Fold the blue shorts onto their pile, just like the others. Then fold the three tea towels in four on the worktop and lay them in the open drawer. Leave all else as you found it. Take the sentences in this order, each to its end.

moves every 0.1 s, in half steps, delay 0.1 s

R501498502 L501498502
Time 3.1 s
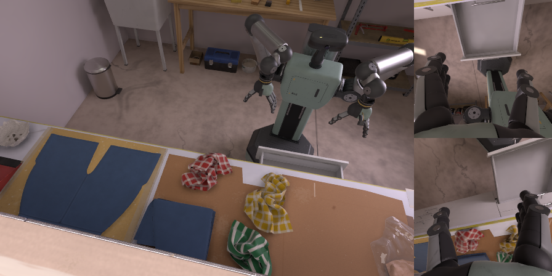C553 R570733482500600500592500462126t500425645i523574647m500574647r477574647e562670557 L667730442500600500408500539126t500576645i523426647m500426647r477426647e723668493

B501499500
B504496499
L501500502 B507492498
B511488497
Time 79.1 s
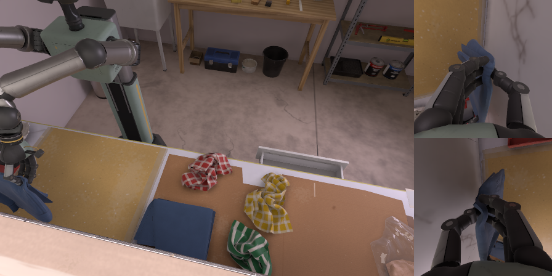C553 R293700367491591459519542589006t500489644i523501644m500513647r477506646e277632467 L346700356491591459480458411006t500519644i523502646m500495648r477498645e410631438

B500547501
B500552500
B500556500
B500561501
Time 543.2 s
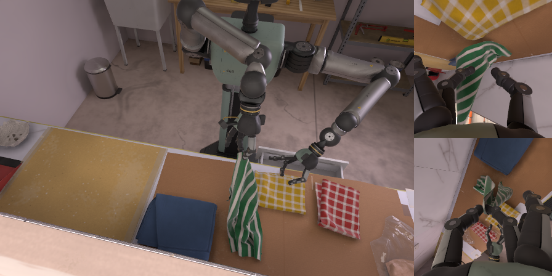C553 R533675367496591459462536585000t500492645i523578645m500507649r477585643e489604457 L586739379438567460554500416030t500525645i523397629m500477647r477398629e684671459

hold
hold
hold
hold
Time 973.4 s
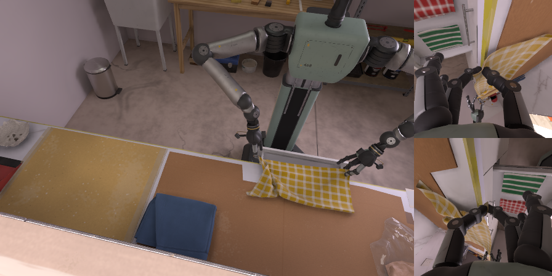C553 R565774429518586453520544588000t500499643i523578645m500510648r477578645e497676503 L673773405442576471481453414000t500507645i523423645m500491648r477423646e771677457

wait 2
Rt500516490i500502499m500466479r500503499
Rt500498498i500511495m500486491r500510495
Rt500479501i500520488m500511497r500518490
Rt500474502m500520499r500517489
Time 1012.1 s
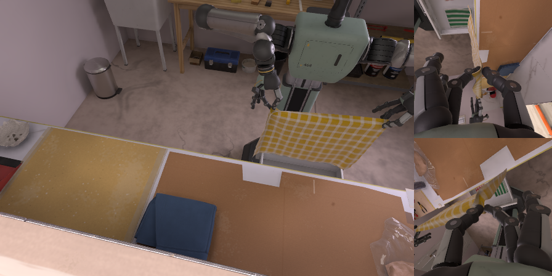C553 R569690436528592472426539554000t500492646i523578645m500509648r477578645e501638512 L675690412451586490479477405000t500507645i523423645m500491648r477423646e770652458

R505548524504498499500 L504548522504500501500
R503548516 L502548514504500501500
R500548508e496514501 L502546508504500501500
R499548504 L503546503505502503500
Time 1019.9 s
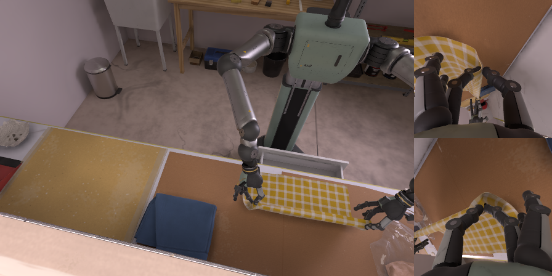C553 R551747358517588455425541551000t500492646i523578645m500509648r477578645e524659461 L657747334448581472480457412000t500507645i523422645m500491648r477423645e729666420

R500490535507496504500t500525486m500466479 L504490536508500500500t500482491m500530483
R501492539507496504500t500527485m500463476 L506492540508500500500t500480489m500533480
R502492541507496504500t500528483m500461474 L507492544508500500500t500478488i500499500m500536477
R502494541508496506500 L507494544510500499500t500476486m500539474
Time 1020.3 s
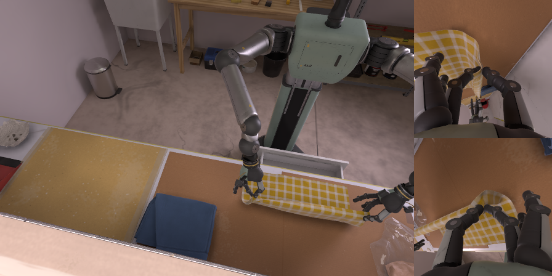C553 R551745365517590460422537551000t500492646i523578645m500509648r477578645e522656464 L658745341449583477480462410000t500507645i523423645m500491648r477423645e733665422

R502498541508496506500 L507498544
R502502541508496506500 L507502544504502499500
R502506543508496506500 L507504544
R502508541508498506500 L507506544502500501500
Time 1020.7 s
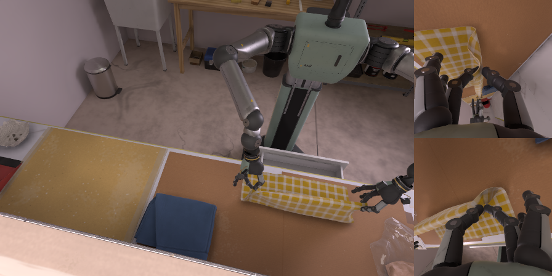C553 R552745373514593466419530550000t500492646i523578645m500509648r477578645e520653466 L659745351449584481479467408000t500506645i523422645m500491648r477423645e739664424

R502510541508498506500 L507510544
R504512541508498506500 L509512543502500501500
R504514541508496506500 L508514541
R502516541508496506500 L508516541504500499500
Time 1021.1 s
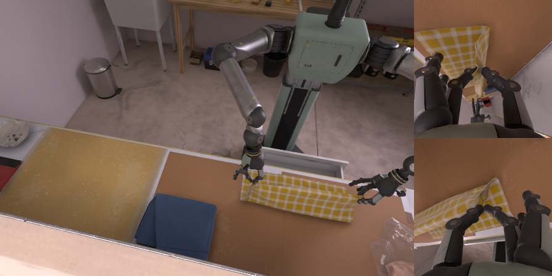C553 R553748382511595472417524550000t500492646i523578645m500509648r477578645e519652468 L660748360448584482479468408000t500506645i523422645m500491648r477423645e745666428

R501516539508498506500 L508518541e513500509
R501518539506498507500 L506518540502502501500
R501520539506496507500 L507520538
R501524537506496507500 L509524539
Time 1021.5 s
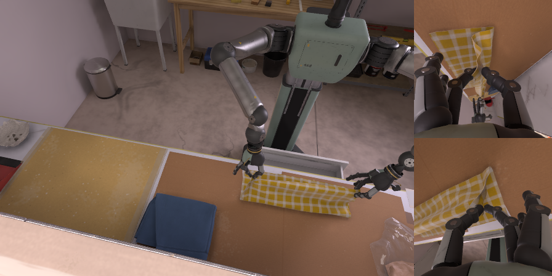C553 R554752390507597476415518549000t500492646i523578645m500509648r477578645e518652469 L661752368448584484479469407000t500506645i523422645m500491648r477423645e749666431

R502526537506496507500 L509526537
R502528537504496507500 L508528535501500502500
R501530533504496507500 L508530533
R501532533506496507500 L508530533
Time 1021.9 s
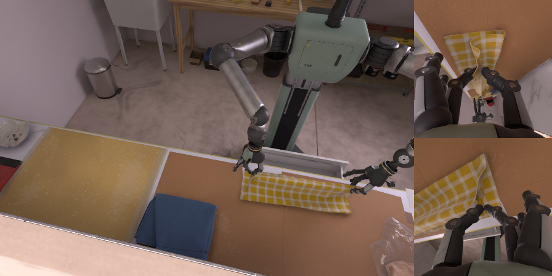C553 R555759398503598480412512547000t500492646i523578645m500509648r477578645e517654469 L662759376447583485479469407000t500506645i523422645m500491648r477423645e754670435

R501532531506496507500 L509530531498500501500
R500532529506496507500 L508530527
R501530525504496507500 L507530523497500503500
R500528521504496505500e502526493 L508528519
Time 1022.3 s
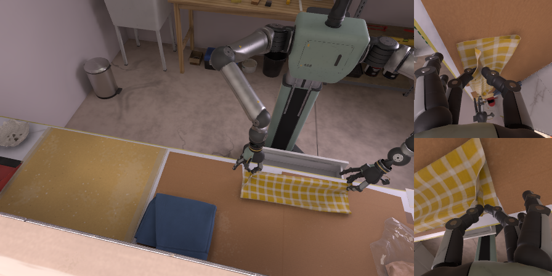C553 R556765403500599484411507544000t500492646i523578645m500509648r477578645e518657467 L663765382446582483479468408000t500506645i523422645m500491648r477423645e756673438

R499524517504496505500e499528496 L507524517498500501500
R496520516504496505500m500461474e504520493 L506518513498500501500
R497516511e506510492 L505516511498500501500
R496512509e508506491 L505512509
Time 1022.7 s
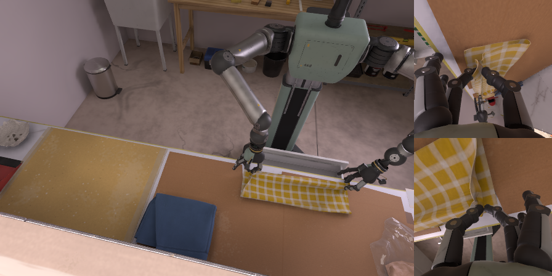C553 R556770406498599486409504542000t500492646i523578645m500509648r477578645e518661467 L664770385445582483479466408000t500506645i523422645m500491648r477423645e757675439

R495508506501500502500
hold
R497500503
hold
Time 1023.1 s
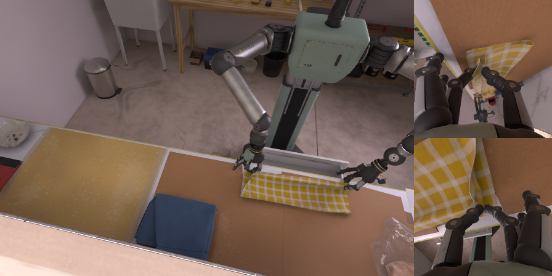C553 R556771406498599486409504542000t500492646i523578645m500509648r477578645e518661467 L664770385445582483479467408000t500506645i523423646m500491648r477423645e757675439

R497500503501500502500 L505504503498500501500
R496502501 L504506501496500501500
R498504501501498502500 L504508501494498500500
R498506501 L506510500493498498500
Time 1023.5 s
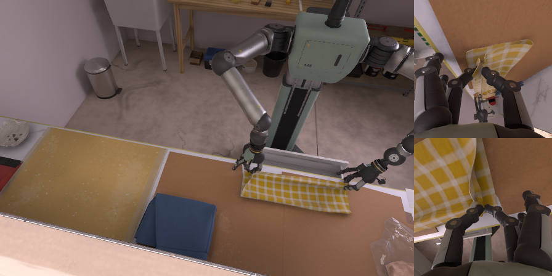C553 R556771406498599486409503541000t500492646i523578645m500509648r477578645e519661466 L664770385445581482479466408000t500506645i523422645m500491648r477423645e757676439

R499508498501498502500 L506514500493498498500
R499508498501498502500 L506518500491498498500
R501508498501498502500 L508520500489500499500
R502508499501498502500
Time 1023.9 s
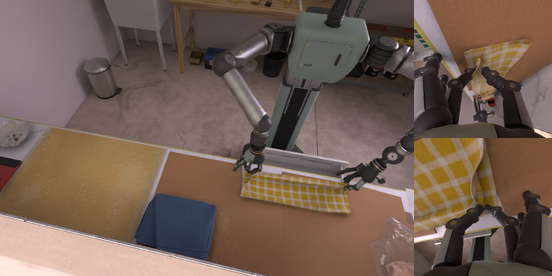C553 R557772406497599486408503540000t500492646i523578645m500509648r477578645e520662465 L664770384446582479480464409000t500506645i523421644m500491648r477423645e757676439

R500508500501498502500 L510524499490500501500
R499504498
Rt500527484 L511524501492500500500
hold
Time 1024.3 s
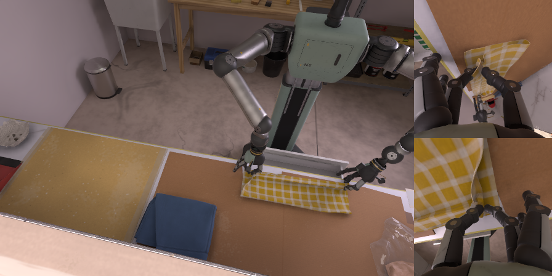C553 R557774406497599487408503539000t500493646i523578645m500509648r477578645e520663464 L664770384447582479480463409000t500506645i523420644m500491648r477423645e757676439

hold
Rm500462475 Lt500478487m500538474r500499500
Rt500517489i500507497m500473483r500507497 Lt500487492i500497499m500528483r500493497
Rt500497497i500517490m500496495r500514492 Lt500505498i500492496m500505494r500484491
Rt500483499i500517490m500514499r500523485 Lt500517500i500485491m500488498r500481489
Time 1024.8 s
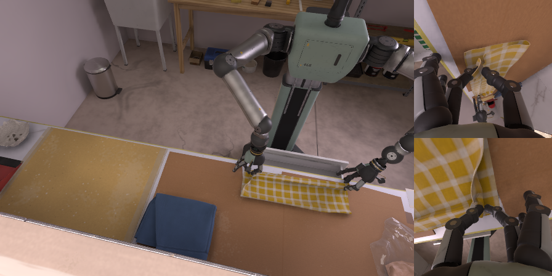C553 R557774406497599487408503539000t500492646i523581644m500509648r477581644e520663464 L664770384447582479480464409000t500506644i523419643m500491648r477419643e757676439

Rt500481499i500513491m500518499r500518488 Lt500519501i500487492m500485499r500484489
Rt500482500i500511492m500518501r500512491 Lt500518501i500485489m500484500r500489491
Rt500491500i500508493m500508500 Lt500509501i500490492m500492501
Rt500497500 Lt500503500m500498500r500498498
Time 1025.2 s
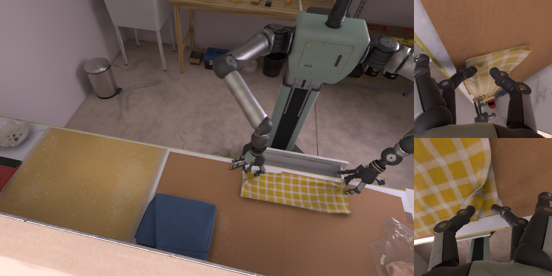C553 R557774405497599487408502539035t500473645i523600631m500526647r477602630e520662464 L665773384447581476480461410031t500525645i523401632m500477646r477402633e758677440

Li500496497
Rm500499500 Lt500499500
Lr500497498
hold
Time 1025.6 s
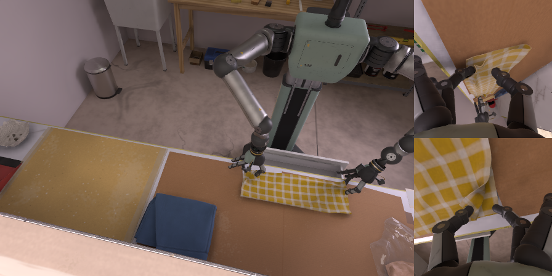C553 R557774405497599487408502539035t500473645i523603629m500525646r477602630e520662465 L665773384447581476480460411031t500525645i523397629m500477647r477404635e758677440

Lr500496497
Lr500495496
hold
hold
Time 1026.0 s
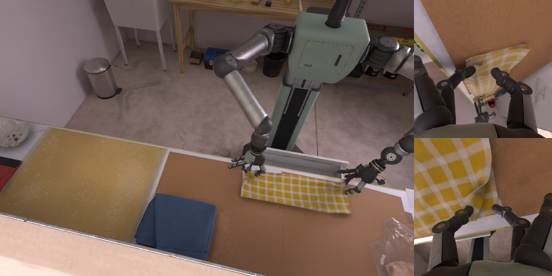C553 R557774405497599487408502539035t500473645i523603629m500525646r477602630e520662465 L665773384446581476480460411031t500525645i523397629m500477646r477399631e758677440

hold
hold
R499492504 L507496508
R496484509 L515494514
R495472512499500498500 L521486523
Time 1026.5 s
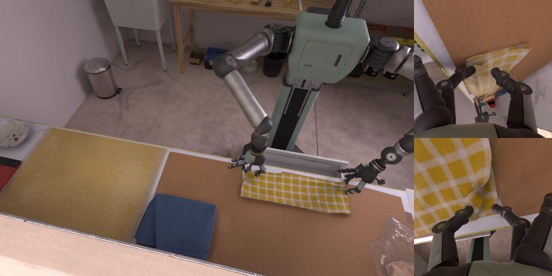C553 R557773405497599487408502539035t500473645i523603629m500525646r477602630e520661465 L666773385447581476480460411030t500525645i523397629m500477646r477397629e760677442

R496462514 L525478528499500498500
R496456514499502496500 L523466529501498496500
R496454514498506494500 L519458523503498495500
R497456511498506494500 L511456516505496494500
